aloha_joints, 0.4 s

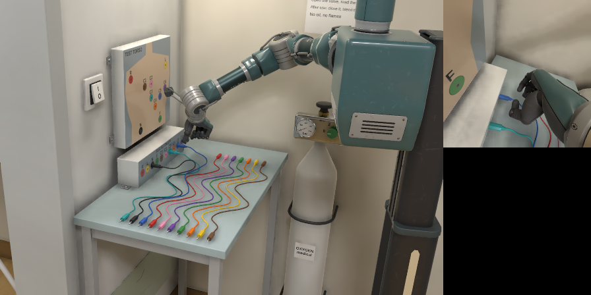R joints 72 65 -102 85 -135 80 -28, 517 -508 59, 30 -11 -95, -34 -94 0, 10, tips 17 29 107, 17 65 108, 6 43 74, -10 40 66, -22 39 59. Torso joints 751. Base. Camera 222 1074 656, 11 -93 -36, -99 -13 4
[1.255, 1.139, -1.778, 1.482, -2.358, 1.388, -0.494, 0.11, 0.017, 0.029, 0.107, 0.017, 0.065, 0.108, 0.006, 0.043, 0.074, -0.010, 0.040, 0.066, -0.022, 0.039, 0.059, 0.751, 0.000, 0.000, 0.000]

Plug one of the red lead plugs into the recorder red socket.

[1.243, 1.136, -1.730, 1.493, -2.248, 1.564, -0.276, 0.38, 0.014, 0.010, 0.115, 0.015, 0.085, 0.116, 0.006, 0.043, 0.074, -0.010, 0.040, 0.066, -0.022, 0.039, 0.059, 0.751, 0.000, 0.000, 0.000]
